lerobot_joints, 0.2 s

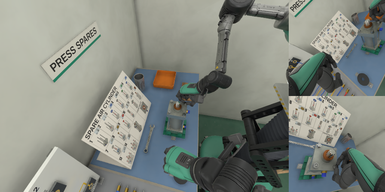R joints 102 13 -117 105 62 -82 124, 443 2 183, -2 1 -100, 89 -45 -2, 1, tips 17 34 106, 18 57 108, 6 43 71, -10 40 63, -21 39 57. L joints 112 86 -120 117 82 -44 9, 450 309 235, 1 -1 -100, -91 42 -1, 8, tips 18 -31 107, 18 -63 108, 6 -44 74, -10 -40 66, -22 -39 59. Torso joints 358. Base. Camera 475 452 729, 25 -63 -74, -96 -26 -10
{"right_j1.pos": 102.4, "right_j2.pos": 13.0, "right_j3.pos": -116.6, "right_j4.pos": 104.5, "right_j5.pos": 62.2, "right_j6.pos": -82.3, "right_j7.pos": 124.3, "right_grip.pos": 1, "right_thumb_x.pos": 16.9, "right_thumb_y.pos": 34.1, "right_thumb_z.pos": 105.9, "right_index_x.pos": 18.4, "right_index_y.pos": 57.4, "right_index_z.pos": 107.8, "right_middle_x.pos": 6.0, "right_middle_y.pos": 43.1, "right_middle_z.pos": 71.1, "right_ring_x.pos": -9.8, "right_ring_y.pos": 40.2, "right_ring_z.pos": 62.9, "right_little_x.pos": -20.9, "right_little_y.pos": 39.4, "right_little_z.pos": 56.6, "left_j1.pos": 112.2, "left_j2.pos": 86.0, "left_j3.pos": -119.8, "left_j4.pos": 117.3, "left_j5.pos": 81.8, "left_j6.pos": -43.7, "left_j7.pos": 8.7, "left_grip.pos": 8, "left_thumb_x.pos": 18.0, "left_thumb_y.pos": -30.7, "left_thumb_z.pos": 106.7, "left_index_x.pos": 18.0, "left_index_y.pos": -63.2, "left_index_z.pos": 107.7, "left_middle_x.pos": 6.5, "left_middle_y.pos": -43.9, "left_middle_z.pos": 74.2, "left_ring_x.pos": -10.1, "left_ring_y.pos": -40.4, "left_ring_z.pos": 65.8, "left_little_x.pos": -21.8, "left_little_y.pos": -39.4, "left_little_z.pos": 59.3, "t1.pos": 357.8, "forward.pos": 0.0, "left.pos": 0.0, "turn_left.pos": 0.0}

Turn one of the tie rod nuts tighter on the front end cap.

{"right_j1.pos": 100.4, "right_j2.pos": 10.1, "right_j3.pos": -114.8, "right_j4.pos": 100.2, "right_j5.pos": 66.0, "right_j6.pos": -88.5, "right_j7.pos": 131.0, "right_grip.pos": 0, "right_thumb_x.pos": 20.4, "right_thumb_y.pos": 57.1, "right_thumb_z.pos": 90.9, "right_index_x.pos": 23.4, "right_index_y.pos": 34.4, "right_index_z.pos": 90.6, "right_middle_x.pos": 6.0, "right_middle_y.pos": 43.2, "right_middle_z.pos": 68.0, "right_ring_x.pos": -9.8, "right_ring_y.pos": 40.3, "right_ring_z.pos": 60.8, "right_little_x.pos": -21.0, "right_little_y.pos": 39.4, "right_little_z.pos": 55.0, "left_j1.pos": 112.1, "left_j2.pos": 85.9, "left_j3.pos": -119.9, "left_j4.pos": 117.3, "left_j5.pos": 81.7, "left_j6.pos": -43.6, "left_j7.pos": 8.8, "left_grip.pos": 9, "left_thumb_x.pos": 18.6, "left_thumb_y.pos": -30.1, "left_thumb_z.pos": 106.6, "left_index_x.pos": 18.0, "left_index_y.pos": -63.9, "left_index_z.pos": 107.6, "left_middle_x.pos": 6.4, "left_middle_y.pos": -44.0, "left_middle_z.pos": 74.2, "left_ring_x.pos": -10.2, "left_ring_y.pos": -40.4, "left_ring_z.pos": 65.9, "left_little_x.pos": -21.6, "left_little_y.pos": -39.4, "left_little_z.pos": 59.3, "t1.pos": 358.0, "forward.pos": 0.0, "left.pos": -0.1, "turn_left.pos": 0.0}
